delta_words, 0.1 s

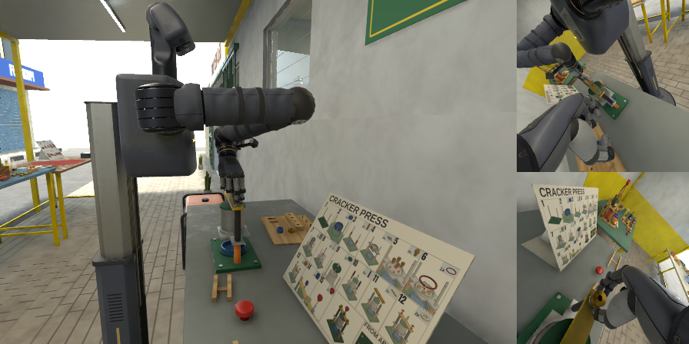R -68 231 820, 0 100 0, 32 0 -95, 27, tips 15 24 124, 24 69 126, 6 64 126, -10 40 66, -21 39 60. L -112 135 1206, 0 100 0, 10 0 99, 20, tips 16 -22 107, 17 -72 108, 6 -43 74, -10 -40 66, -21 -39 60. Base. Camera 466, 0 17 98, 100 -1 0

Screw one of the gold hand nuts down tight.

R right 1 up 1 away 1 cw 26 close 18t502517496i499489498m499493497r500500497l501500497 L right 1 close 1t500500499i499500500m500500500r500500500l501500499
